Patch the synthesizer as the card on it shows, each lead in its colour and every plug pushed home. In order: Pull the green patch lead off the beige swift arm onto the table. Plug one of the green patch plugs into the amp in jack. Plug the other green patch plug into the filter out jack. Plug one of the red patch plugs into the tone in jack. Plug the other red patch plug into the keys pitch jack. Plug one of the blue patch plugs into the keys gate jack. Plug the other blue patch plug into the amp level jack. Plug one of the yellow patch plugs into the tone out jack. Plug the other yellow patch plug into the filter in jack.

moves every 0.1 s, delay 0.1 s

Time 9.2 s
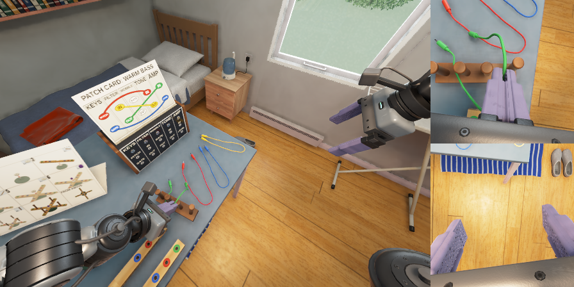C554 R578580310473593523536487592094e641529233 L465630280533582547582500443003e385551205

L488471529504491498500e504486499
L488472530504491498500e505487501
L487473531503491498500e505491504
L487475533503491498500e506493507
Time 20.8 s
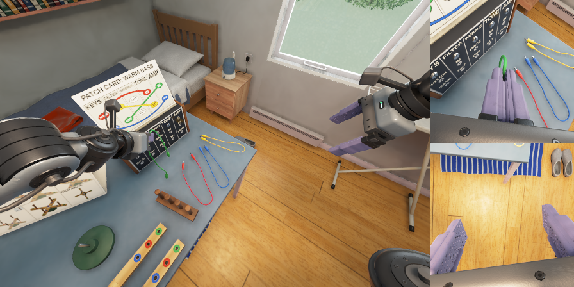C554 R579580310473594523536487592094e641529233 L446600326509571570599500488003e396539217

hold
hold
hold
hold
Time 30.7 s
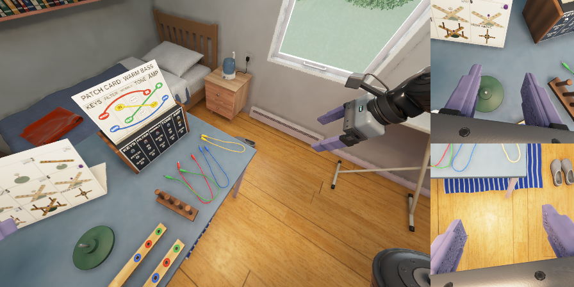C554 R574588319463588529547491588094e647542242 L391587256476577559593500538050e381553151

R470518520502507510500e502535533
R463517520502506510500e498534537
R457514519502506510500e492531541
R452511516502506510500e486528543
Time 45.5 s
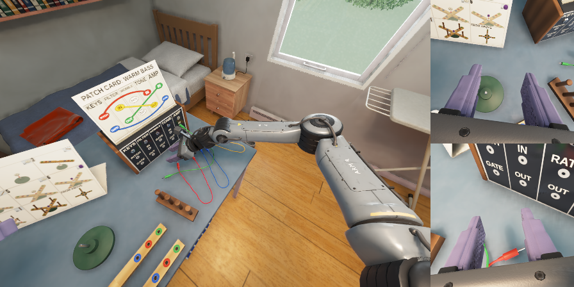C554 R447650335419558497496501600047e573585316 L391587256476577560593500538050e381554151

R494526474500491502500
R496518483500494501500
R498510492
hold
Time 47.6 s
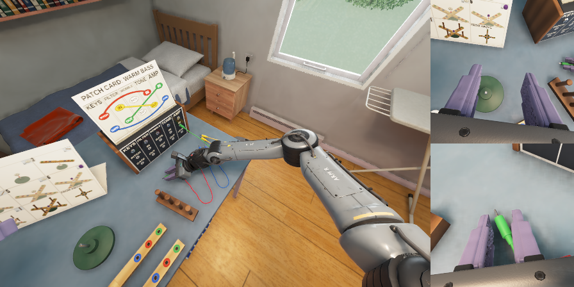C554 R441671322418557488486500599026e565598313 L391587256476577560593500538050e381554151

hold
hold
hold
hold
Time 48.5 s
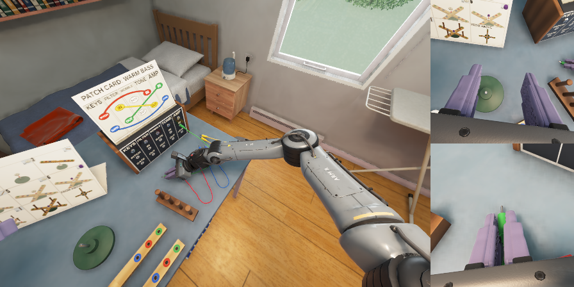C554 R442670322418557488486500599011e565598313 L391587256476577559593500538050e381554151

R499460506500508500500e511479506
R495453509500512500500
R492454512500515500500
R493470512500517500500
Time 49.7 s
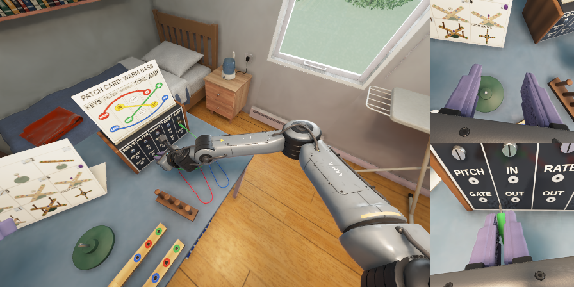C554 R435648335428557541550500587011e560592315 L391587256476577560593500538050e381553151

R489530513500508500500
R490519511500505500500
R491508508
R494502505
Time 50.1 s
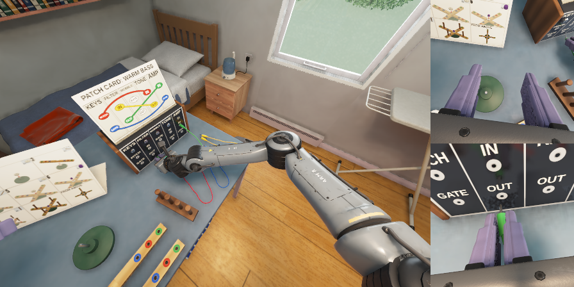C554 R430661341434557549561501580011e551599311 L391587256476577559593500538050e381553151

hold
hold
hold
R500499500501502500500
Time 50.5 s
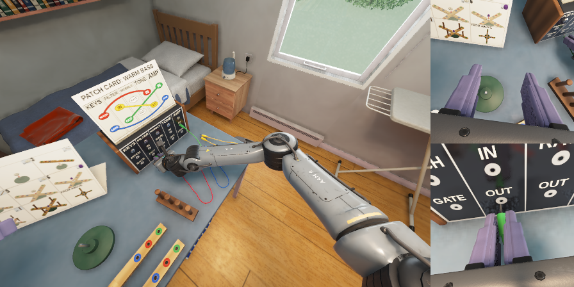C554 R429662342435557550561501579011e549599311 L391587256476577560593500538050e381553151

R500499500501503500500
R498499501501503500500
R496499503
R494499505
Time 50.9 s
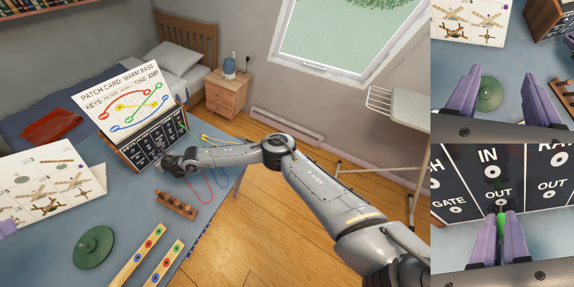C554 R428661343436556553564499577011e548599310 L391587256476577560593500538050e381553151

R494499506
R493498506
R490497509
R487495512
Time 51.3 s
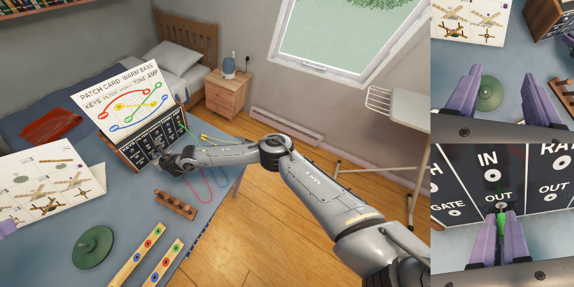C554 R427662344437558552563499577011e546599310 L391587256476577559593499538050e380553151

R485492515
R484491516
R484490516
R487489513
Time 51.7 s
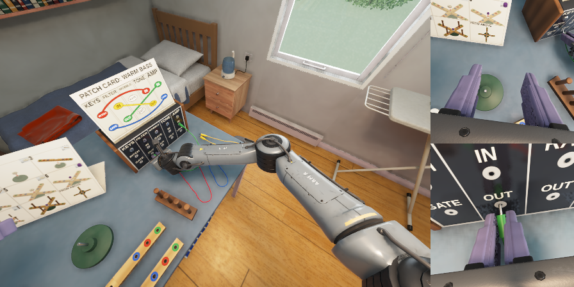C554 R429660347439560552564499577012e546596311 L394584258477577559593499537050e382550154

R491488509
R494489506
R496491504502501504500
R496492504
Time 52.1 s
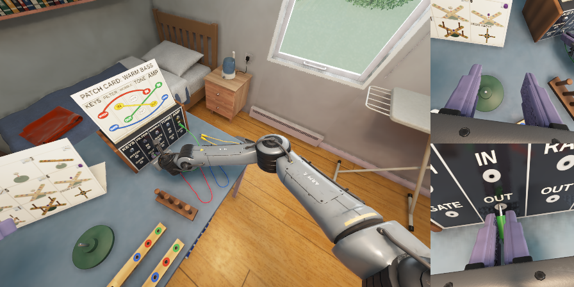C554 R426663345438558552564499577011e543600309 L391587256476577559593499538050e380553151

hold
hold
R500495501
R504496497
R510500492
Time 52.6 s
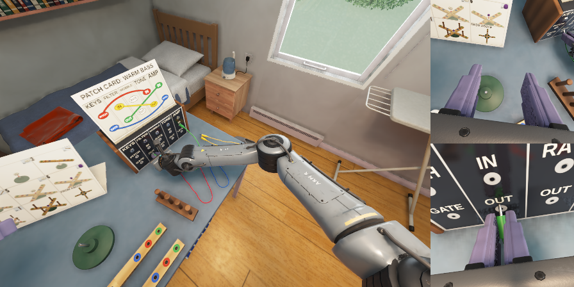C554 R426661345437557553564500577011e545600310 L391587256476577559593500538050e380553151

R515504488500499500500
R514504488500496500500e515496505
R511505490500492499500
R511507491499489499500
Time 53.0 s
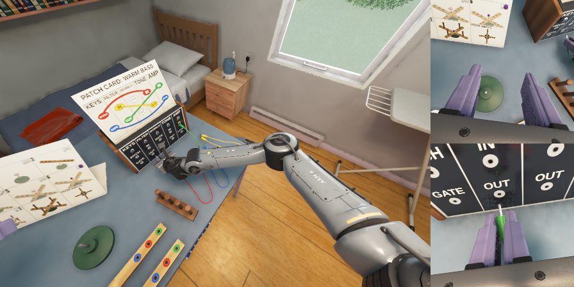C554 R431662340435556551562500579011e551599311 L391587256476577560593500538050e381553151

R511509490499488500500
R509509493500491500500
R505509495500495500500
R501509498
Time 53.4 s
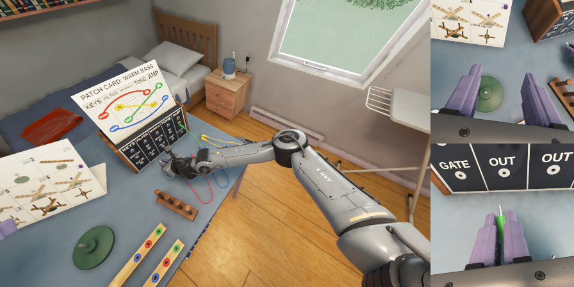C554 R436666337428557541549499587011e557598313 L391587256476577560593499538050e380554151

R500509500500500499510
R500505500500500500505
hold
hold
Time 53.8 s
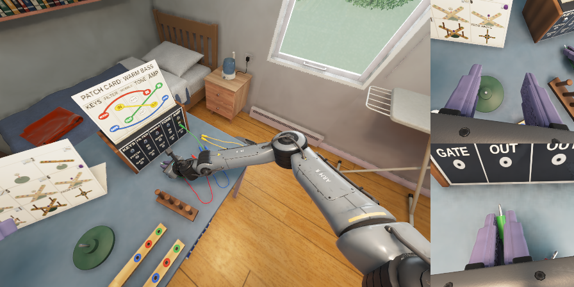C554 R436669336428557539547500588015e558600312 L391587256476577560593500538050e381554151

hold
hold
hold
hold
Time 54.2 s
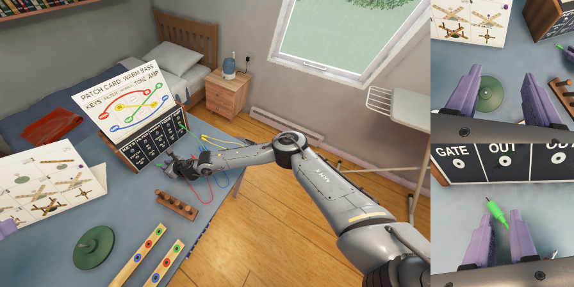C554 R436669336428557539548500588021e558600312 L391587256476577560593500538050e381553151

hold
hold
hold
R500501500
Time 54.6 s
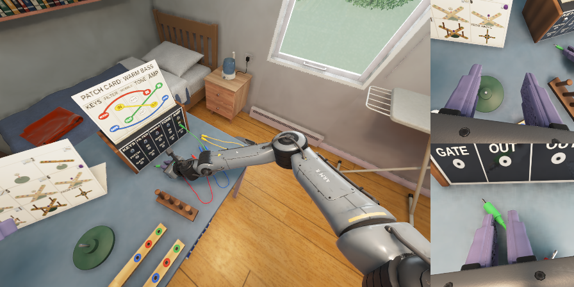C554 R436669336428557539548500588016e558600312 L391587256476577560593500538050e381553151

R500503500
R500504500
R500504500
hold
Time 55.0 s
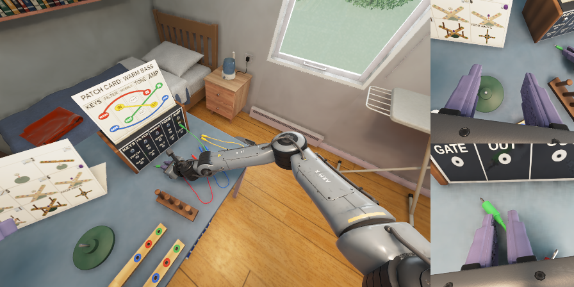C554 R436670336428557539548500588016e557600312 L391587256476577560593500538050e381553151

hold
hold
R501494500
R501488500500499499524
R499487502500495499500
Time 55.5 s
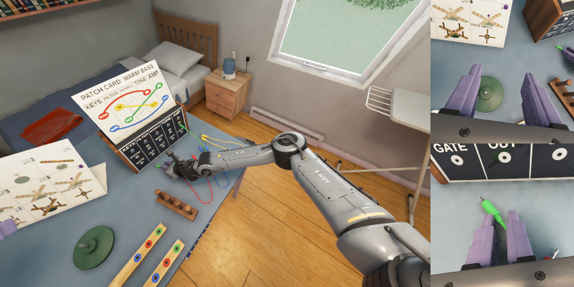C554 R436671336428557539547500588016e558600312 L391587256476577560593500538050e381553151

R497490501500489500500
R496493501500485500500
R495494501499483500500
R494494501499482500500
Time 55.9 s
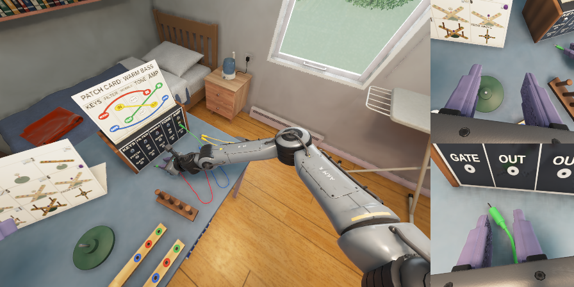C554 R435665336423557528534499594036e559596314 L391587256476577560593500538050e381553151

R495495501500482500500
R495494501500484500500
R496495501500485500500
R497497500500489500500
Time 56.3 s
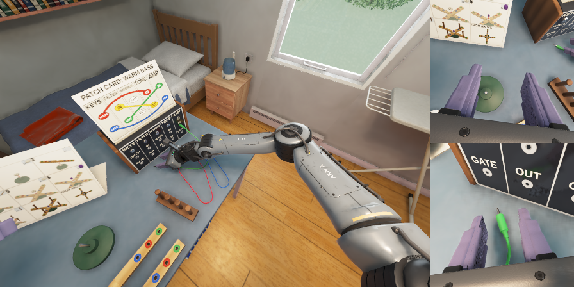C554 R433663337418558507508500600040e557592314 L391587256476577560593500538050e381553151

R499498500500494500500
R500499500500497500500
hold
hold
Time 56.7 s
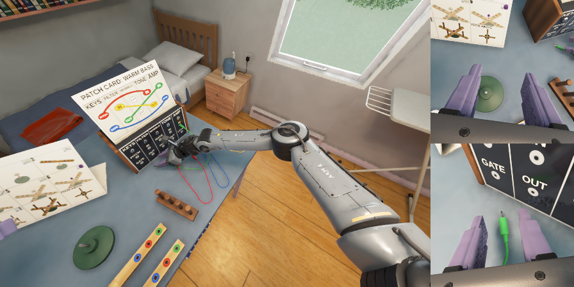C554 R432662337418557497496500600040e554591314 L391587256476577560593500538050e381553151

R497505498499498500482
R494510497499497500500
R492515498500498500500
R493518499
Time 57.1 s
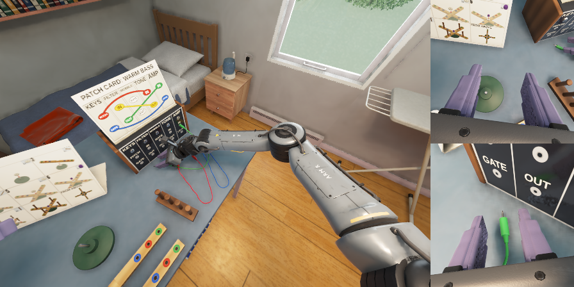C554 R431664336418557494493501600040e552592313 L391587256476577560593500538050e381553151

R495516499500499500500
R497512500
R498506500
R500502500
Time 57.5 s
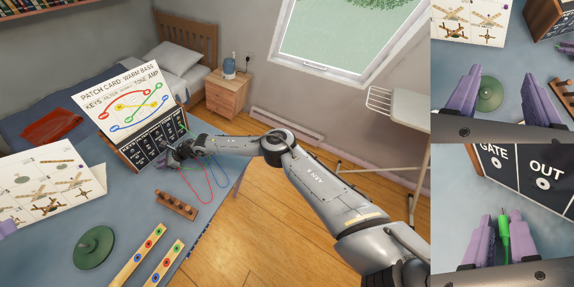C554 R428671336418557493492501600022e547596311 L391587256476577559593500538050e381553151

hold
R500502500500500500478
hold
hold
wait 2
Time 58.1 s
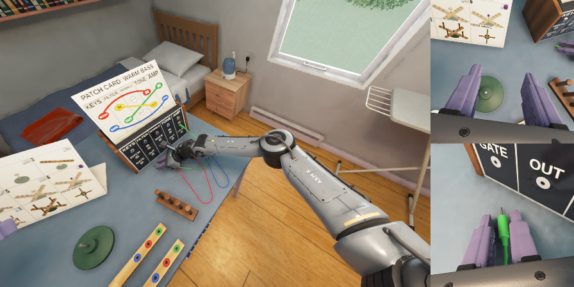C554 R428671336418557493492500600017e547597311 L391587256476577560593500538050e381554151

hold
hold
hold
R501496499
R502490499
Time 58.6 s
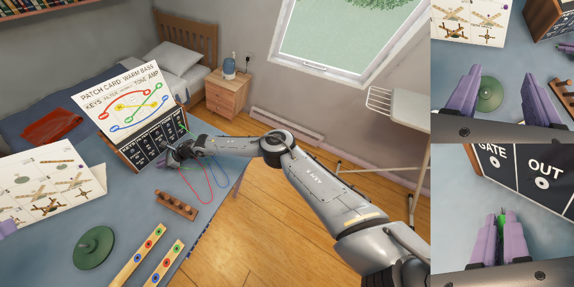C554 R428671336418557493492500600011e547597311 L391587256476577560593500538050e381554151

R502484501500503500500
R502482502500507500500
R501488502500512500500
R501495504500515500500
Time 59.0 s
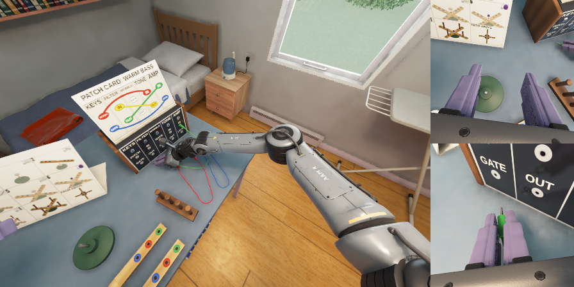C554 R429664337418557500500500600011e551593313 L391587256476577560593500538050e381553151

R501498503500517500500
R501497504500517500500
R501497503500517500500
R501497503500517500500
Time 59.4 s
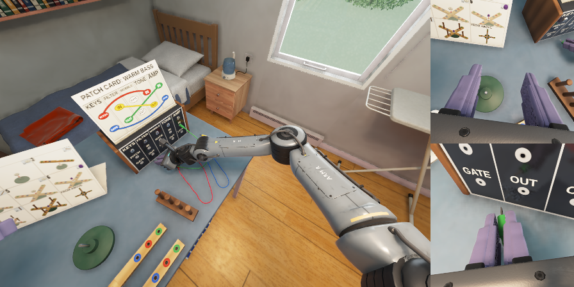C554 R430663338421558520525501597011e554594313 L391587256476577560593500538050e381553151

R501498503501517500500
R501498503501517500500e494502498
R501498503500517500500
R501498504500516500500
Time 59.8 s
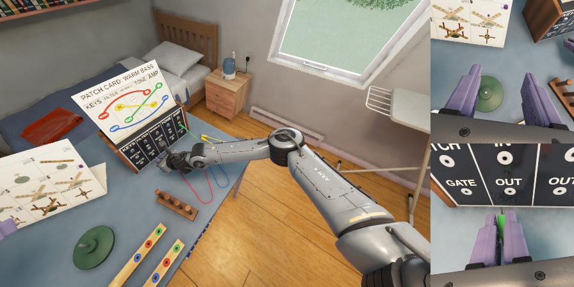C554 R430662340429557541550500587011e553596313 L391587256476577560593500538050e381553151

R500498504500513500500
R498498504500509500500
R495499506500505500500
R493501506
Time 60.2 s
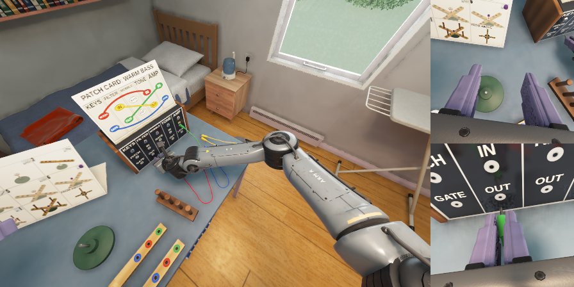C554 R430661342437557552564500577011e549598311 L391587256476577559593500538050e381554151

R495501504
hold
hold
R500500500
hold
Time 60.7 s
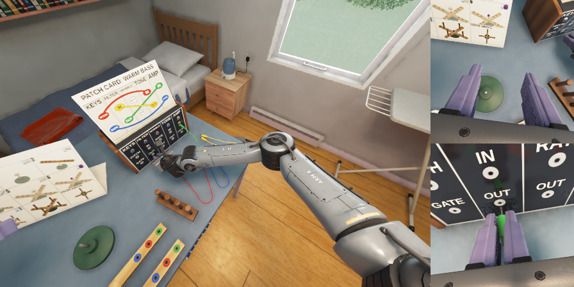C554 R428661343437557553565500576011e547598310 L391587256476577560593500538050e381554151

R497500502
R494500503
R494499504501501500500
R495499505
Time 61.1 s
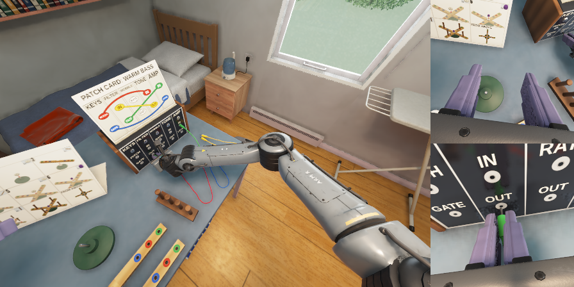C554 R426661344437557553565500576011e545598310 L391587256476577560593500538050e381554151

R494499506500500500500
R492498507
R490496509
R490496511
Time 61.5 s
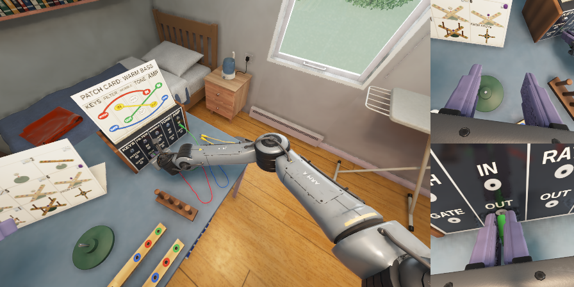C554 R424662346438558553565500576011e542598309 L391587256476577559593499538050e380553151

R489497511
R490498511
R492498509
R495498506
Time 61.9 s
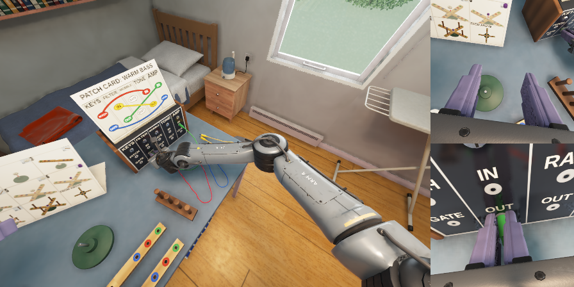C554 R424662346438559552565500576011e541598309 L391588256476577559593499538050e380553151

R497499503
R499499501
hold
hold
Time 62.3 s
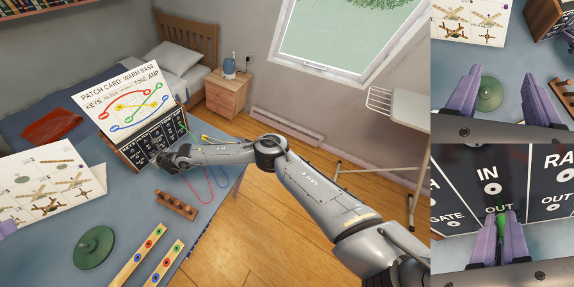C554 R424662346438558553565500576011e542598309 L391587256476577559593500538050e380554151

R497498503
R495497505
R492496508
R490495510
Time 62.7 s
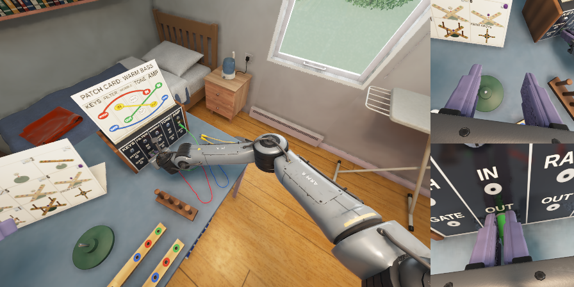C554 R424662346438558553565500576011e541598309 L391587256476577559593499538050e380553151

R490495512
R490496513
R490496512
R489496510
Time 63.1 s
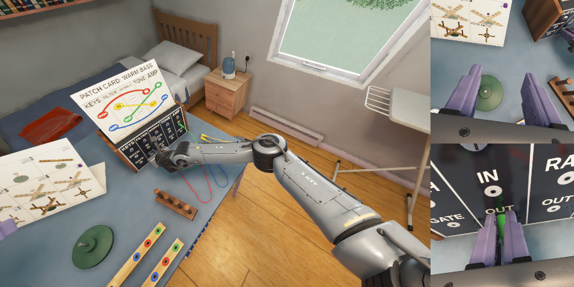C554 R423661347439559552564500577011e540598309 L391588256476577559593499538050e380553151

hold
R490497511
R492498508
R495498506
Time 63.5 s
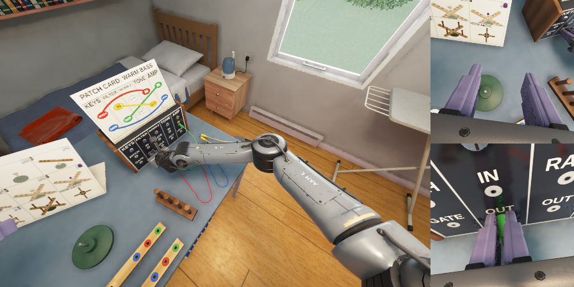C554 R423662347439559552565499576011e540598309 L391588256476577559593499538050e380553151

R497499503
R499499500
R500499500
hold
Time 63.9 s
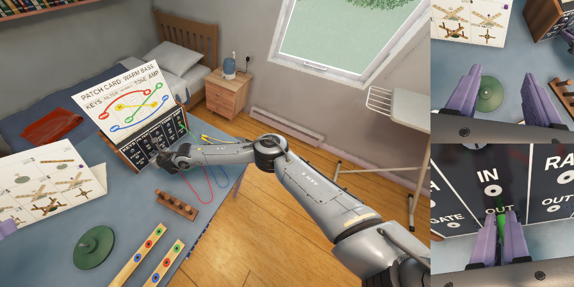C554 R424662347438558553565500576011e541598309 L391587256476577560593500538050e381554151

hold
R500499500500500501510
hold
R500499500
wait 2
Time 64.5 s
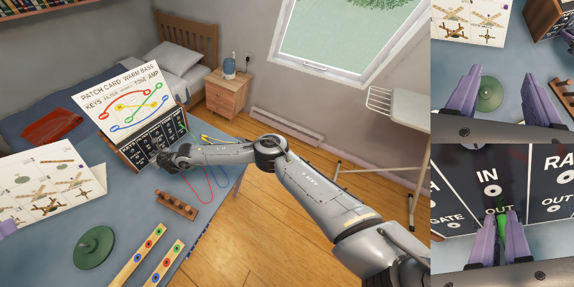C554 R424662347438557553565500576013e542599309 L391587256476577560593500538050e381554151

hold
R502498498
R505494496
R511487494500501500500
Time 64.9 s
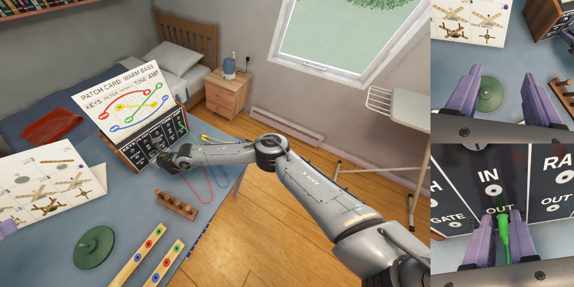C554 R424661346437557553565500576021e542598309 L391587256476577560593500538050e381554151

R520478494
R528472495500503500525
R535471500500505500500
R541478502500506500500
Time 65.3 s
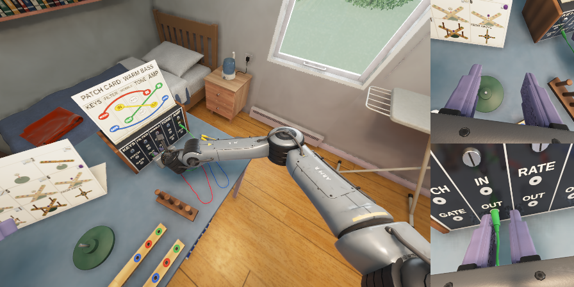C554 R434650343439557555568500574021e552595313 L391587256476577560593499538050e381554150

R548490504500507500500
R551501503500508500500
R551508503500509500500e538499500
R547511503500508500500
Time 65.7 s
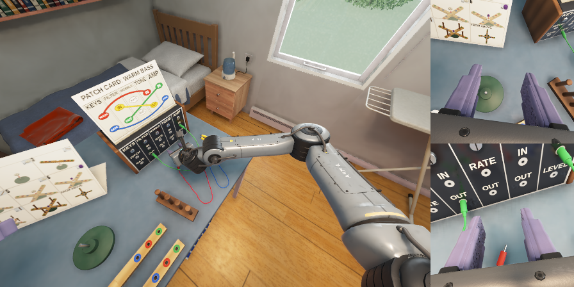C554 R456647345446557562575500566046e569593315 L391587256476577560593499538050e381554150

R542512503500506500500
R533513502
R521509501500502500500
R511505500
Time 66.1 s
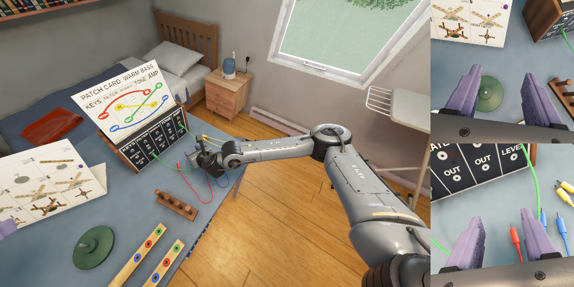C554 R473652346451557566580500560046e584593313 L391587256476577560593499538050e381554151

R504502500
hold
hold
R500501500500502500481
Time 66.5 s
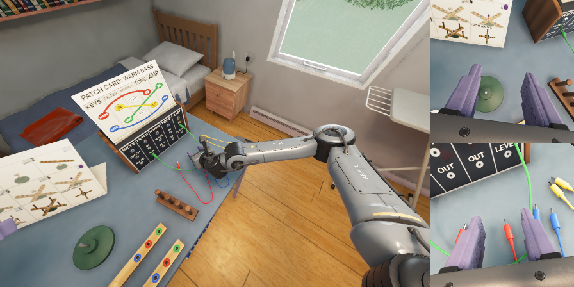C554 R474653346451557566581501559046e586593313 L391587256476577560593500538050e381554151

R500501500500505500500
R500501500500508499500
R500502501500511499500
R499508502500510500500
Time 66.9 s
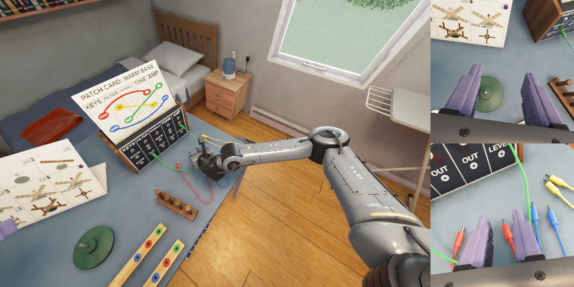C554 R474653346458557571586500551027e583595313 L391587256476577559593500538050e381553151

R498514503501507500500
R498522506
R496527508500501500500
R496526508
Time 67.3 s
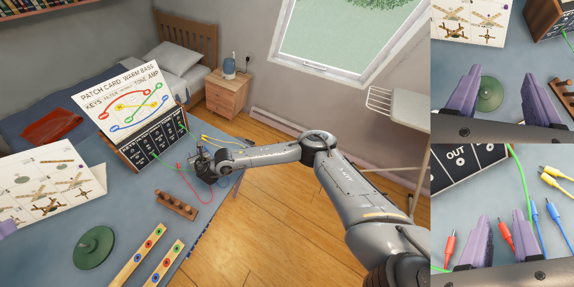C554 R473661348464556574590500543027e577599313 L391587256476577559593500538050e381553151

R497523506
R498518504
R499512503
R499506501
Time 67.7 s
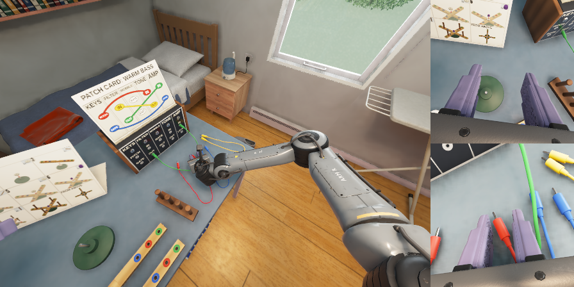C554 R472670350465557574590500543027e573599313 L391587256476577559593500538050e381553151

hold
R500501500500500500473
hold
hold
hold
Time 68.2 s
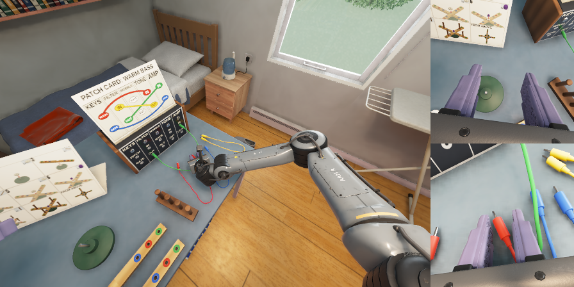C554 R472671350464556574590500543020e572599313 L391587256476577560593500538050e381554151

hold
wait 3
R501501501500500499510
R501501501500500499505
hold
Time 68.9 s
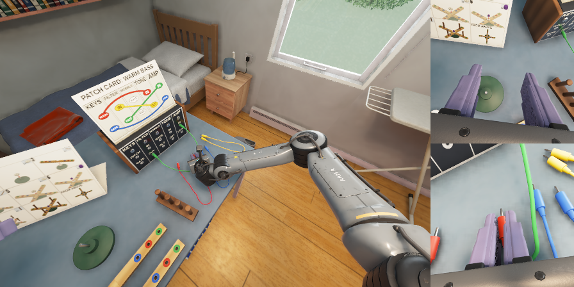C554 R472671350464556574590500543011e572599313 L391587256476577560593500538050e381554151

hold
hold
hold
hold
hold
